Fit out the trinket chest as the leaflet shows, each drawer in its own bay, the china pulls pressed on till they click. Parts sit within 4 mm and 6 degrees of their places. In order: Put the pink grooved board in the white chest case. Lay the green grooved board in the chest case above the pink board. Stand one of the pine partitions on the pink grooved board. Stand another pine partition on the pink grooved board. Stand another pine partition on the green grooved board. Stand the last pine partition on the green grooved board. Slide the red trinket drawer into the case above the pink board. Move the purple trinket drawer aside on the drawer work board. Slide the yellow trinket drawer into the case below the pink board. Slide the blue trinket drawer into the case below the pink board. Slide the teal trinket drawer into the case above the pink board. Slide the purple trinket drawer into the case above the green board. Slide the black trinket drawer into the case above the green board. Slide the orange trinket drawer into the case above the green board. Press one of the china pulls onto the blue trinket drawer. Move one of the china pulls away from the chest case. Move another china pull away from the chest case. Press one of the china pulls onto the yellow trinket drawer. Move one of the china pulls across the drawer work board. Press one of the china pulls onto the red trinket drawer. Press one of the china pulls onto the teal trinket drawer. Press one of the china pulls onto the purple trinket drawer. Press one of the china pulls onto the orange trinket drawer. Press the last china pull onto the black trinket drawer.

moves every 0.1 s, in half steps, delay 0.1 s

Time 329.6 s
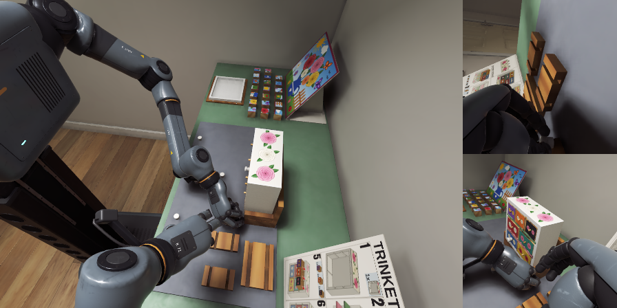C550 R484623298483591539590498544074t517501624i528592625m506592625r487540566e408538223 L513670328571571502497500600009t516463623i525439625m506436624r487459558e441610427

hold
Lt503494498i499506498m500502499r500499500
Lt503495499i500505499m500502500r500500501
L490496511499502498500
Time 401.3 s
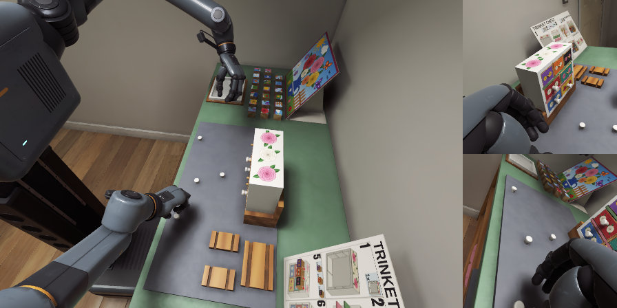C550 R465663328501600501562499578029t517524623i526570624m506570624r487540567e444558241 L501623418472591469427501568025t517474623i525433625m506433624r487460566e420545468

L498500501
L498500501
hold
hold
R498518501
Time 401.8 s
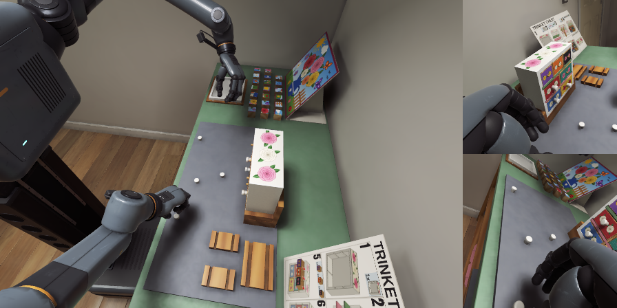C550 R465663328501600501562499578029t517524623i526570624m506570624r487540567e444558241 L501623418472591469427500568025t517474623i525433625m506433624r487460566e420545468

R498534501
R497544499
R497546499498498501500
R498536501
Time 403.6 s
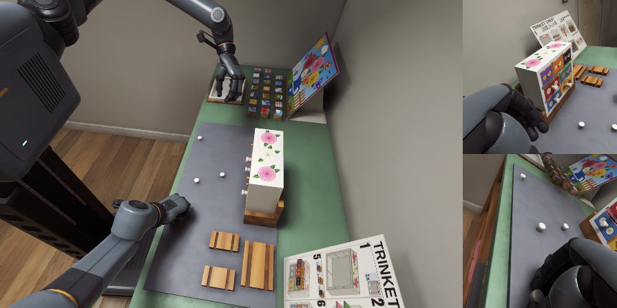C550 R464675328501600500562500579013t517532624i525562625m506561624r487540567e444569242 L501623418472591469427500568025t517474623i525433625m506433624r487460566e419545468

Ri500501500m500495500
R500500500t501508498i500495499m500498499r500500499
Rt502522492i499489496m500494496r500500497
Rt502524492i499488496m500493496
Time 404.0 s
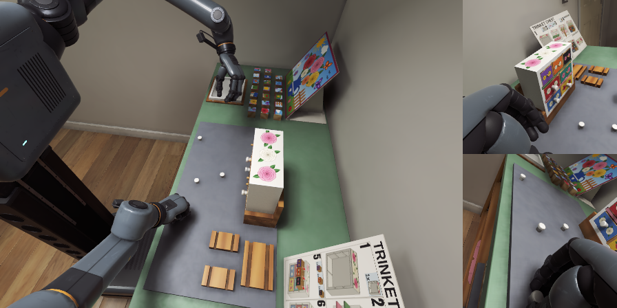C550 R464675328501600500562500579010t517532624i525560625m506558624r487540566e444569242 L501623418472591469427500568025t517474623i525433625m506433624r487460566e419545468

Rt503523491i499488495m500491495r500500497
Rt503524491i499486495m500490495r500500497
R500494500r500500497
R500488500r500500497
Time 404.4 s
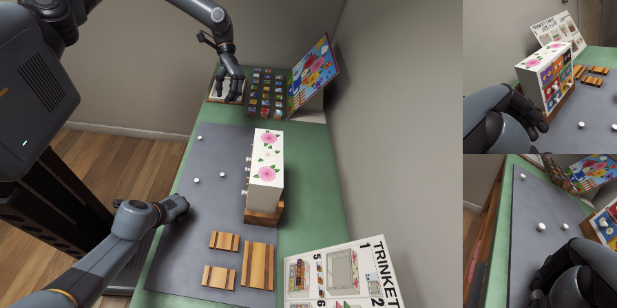C550 R464675328501600500562500579008t516535623i525560625m506558624r487540562e444568242 L501623418472591469427500568025t517474623i525433625m506433624r487460566e419545468

R500480500t504523491r500500497e503482501
R500476500e503478501
R500476500r500501498e502476499
R500480500e503480501
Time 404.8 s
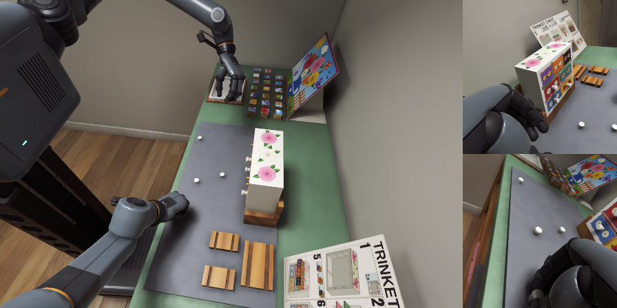C550 R464671328501600500562499579008t516535623i525560625m506558624r487540559e445564242 L501623418472591469427500568025t517474623i525433625m506433624r487460566e420544468

R498488501
Rr500501499
hold
R499500498
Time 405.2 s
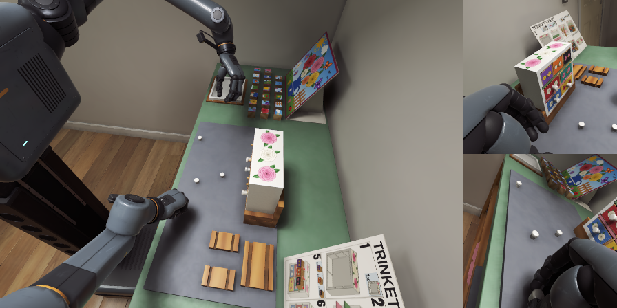C550 R464669329501600500562499579008t516535623i525560625m506558624r487542558e445562242 L501623418472591469427500568025t517474623i525433625m506433624r487460566e419545468

R502498499501500497500
R512492504498500485500
R523486511493498474500
R534482517490496461500
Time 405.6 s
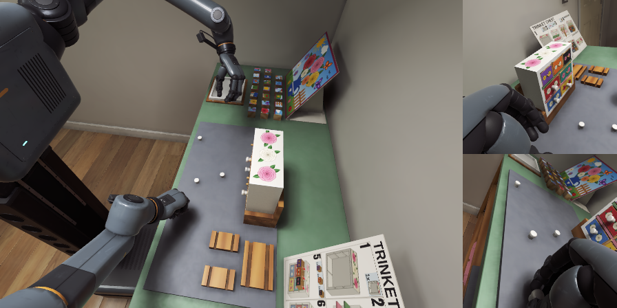C550 R466667329508600499561496579008t516535623i525560625m506558624r487542557e445563242 L501623418472591469427500568025t517474623i525433625m506433624r487460566e419545468

R543478520488496451500e508530514
R548474520488496446500t504525490i499485494m500490495r500501499
R549474519487496445500t505528487i499483493m500488494
R550476521487496445500t505531485i498481492m500486493
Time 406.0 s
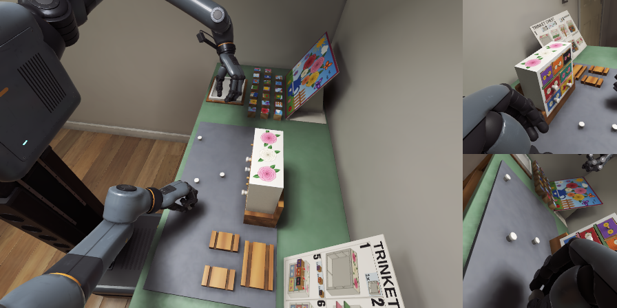C550 R477662333543590491555482582007t516535623i525560625m506558624r486543557e448570247 L501623418472591469427500568025t517474623i525433625m506433624r487460566e419545468

R550478521487496445500t505532485e522530540
R551476522487496445500t505528487i499482493m500487494
R551478522487496445500t505527488m500488494
R552480520487496445500t504524490i499485494m500490495e516532544
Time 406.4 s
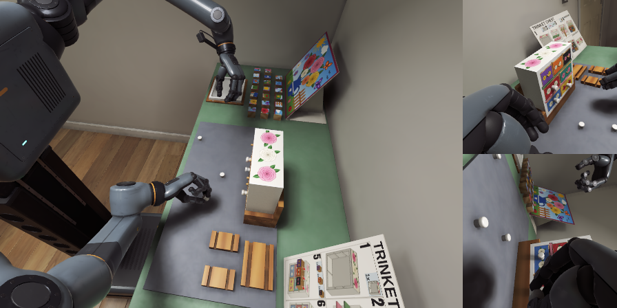C550 R491655338579559484540469586007t517536623i525560625m506558624r486543556e452577255 L501623418472591469427500568025t517474623i525433625m506433624r487460566e419545468

R553480517487496445500t504527488i499483493m500488494e516528549
R554480519486496447500t504522491i499485494m500490495e513526548
R553482517487496449500e510524543
R551486513489496460500
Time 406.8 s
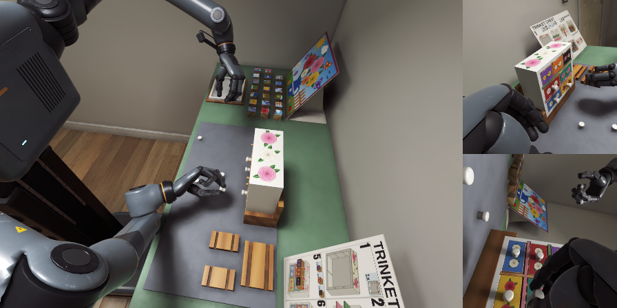C550 R502650341595525482526465590007t517536623i525560625m506558624r486543556e455583266 L501623418472591469427500568025t517474623i525433625m506433624r487460566e420544468

R546490507492498472500
R539492502497498483500
R528498499
R515500498
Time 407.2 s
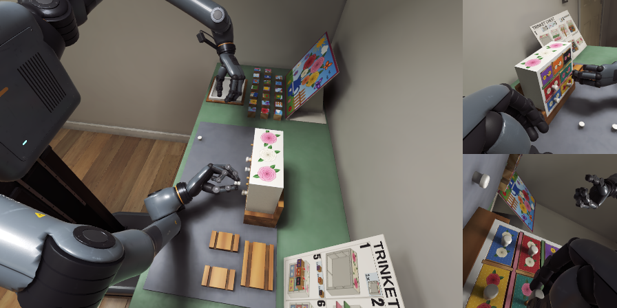C550 R512647343598506483518465592007t517535623i525560625m506558624r486543556e456584270 L501623418472591469427500568025t517474623i525433625m506433624r487460566e419545468

hold
hold
hold
R501500497500490496500
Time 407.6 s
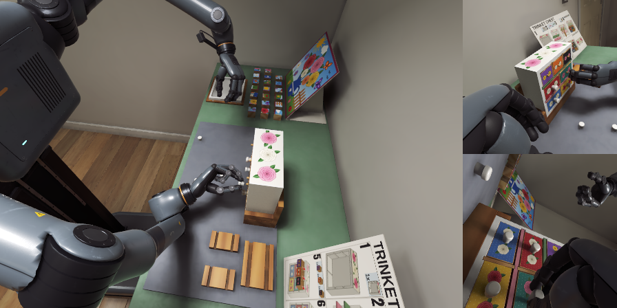C550 R513647342598506483518465592007t517535623i525560625m506558624r486543556e456584269 L501623418472591469427500568025t517474623i525433625m506433624r487460566e419545468

R501500494499482494500e495498484
R506500494500486496500
R507500496
R506500499
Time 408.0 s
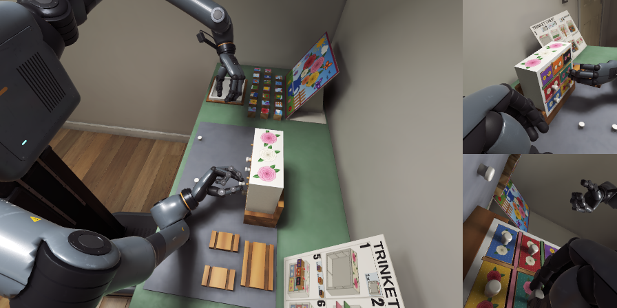C550 R514647342600502492508465593007t517535623i525560625m506558624r486543556e455584267 L501623418472591469427500568025t517474623i525433625m506433624r487460566e420544468

R506500501
R506500501
R504500500
hold
